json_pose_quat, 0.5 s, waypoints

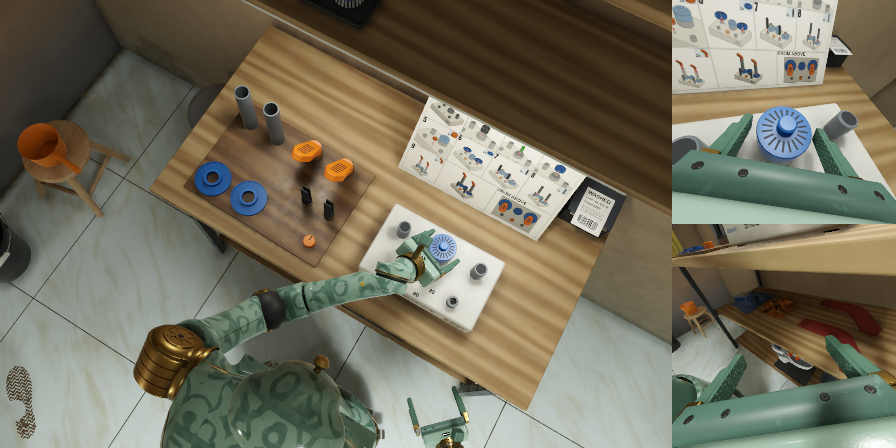R 287 -258 702, 68 63 -37, 70 -71 5, 110. L 591 -88 912, 75 -33 -57, -40 -92 0, 84. Base. Camera 144 -47 2266, 26 15 -95, 51 -86 0
{"right": {"position": [0.287, -0.258, 0.702], "rotation": [0.192, -0.762, -0.326, -0.525], "gripper": 0.110}, "left": {"position": [0.591, -0.088, 0.912], "rotation": [0.096, 0.866, -0.182, 0.455], "gripper": 0.084}, "base": [0.000, 0.000, 0.000]}

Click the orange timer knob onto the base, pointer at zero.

{"left": {"position": [0.568, -0.062, 0.943], "rotation": [0.095, 0.868, -0.182, 0.453]}}
